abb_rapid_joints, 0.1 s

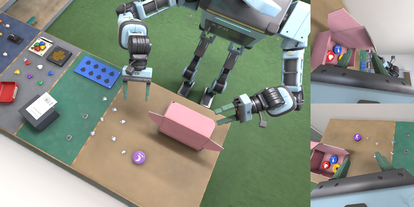R joints 108 42 -54 93 -115 78 21, 681 -230 199, 62 25 -75, 37 -93 0, 76. L joints 76 30 -26 114 -122 60 67, 611 102 210, 65 -70 -29, -12 -47 87, 59. Torso joints 334. Base. Camera 994 -30 1003, -37 -13 -92, -44 89 5
T_ROB_R: MoveAbsJ [108.3,42.1,-54.0,92.9,-115.5,77.8,21.2], vmax, fine, tool0;
T_ROB_R: g_MoveTo 75.9;
T_ROB_L: MoveAbsJ [76.3,30.1,-25.9,113.8,-122.1,60.0,66.6], vmax, fine, tool0;
T_ROB_L: g_MoveTo 59.4;
Set_torso [333.5];
Set_base [0.0,0.0,0.0];

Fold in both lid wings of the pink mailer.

T_ROB_L: MoveAbsJ [80.3,34.0,-27.3,112.1,-117.9,64.3,59.6], vmax, fine, tool0;
T_ROB_L: g_MoveTo 61.9;
Set_base [0.1,-0.1,0.0];
